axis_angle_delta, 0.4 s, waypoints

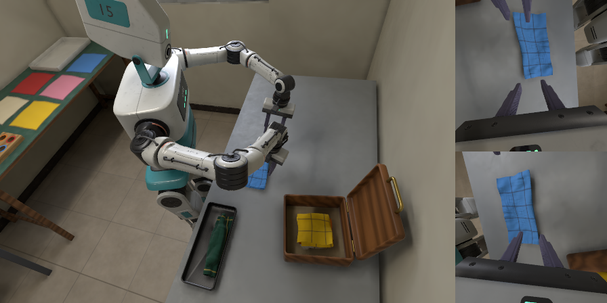R 419 -143 89, -19 9 -98, 81 -55 -21, 44. L 477 40 117, -21 -5 -98, -93 32 19, 52. Base. Camera 380 -800 1052, -9 63 -77, 99 -3 -15

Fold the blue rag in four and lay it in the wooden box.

right position: 0.0 1.2 0.5; rotation: -0.17 -0.11 -0.98 13.1; gripper: 4.9
left position: 0.5 1.9 2.8; rotation: -0.99 -0.12 0.05 8.1; gripper: 6.5
base: 0.0 0.0 0.0
